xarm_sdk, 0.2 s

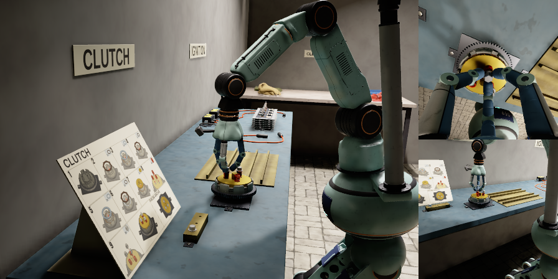R 393 214 96, 0 0 -100, -18 -98 0, 17, tips 0 -16 146, 14 9 146, -15 8 146. Base. Camera 290 1419 476, 13 -96 -24, -99 -14 3
arm.set_servo_cartesian([392.8, 214.5, 96.4, 179.8, -0.2, -10.6])
arm.set_gripper_position(102)
arm.move_thumb(0.0, -16.3, 146.1)
arm.move_index(14.2, 8.8, 146.0)
arm.move_middle(-14.5, 8.1, 146.2)
base.move(0.0, 0.0, 0.0)

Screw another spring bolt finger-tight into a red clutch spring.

arm.set_servo_cartesian([392.9, 214.4, 96.7, 179.8, -0.2, 15.7])
arm.set_gripper_position(114)
arm.move_thumb(0.0, -18.0, 146.1)
arm.move_index(16.0, 9.6, 146.2)
arm.move_middle(-15.0, 8.7, 146.2)
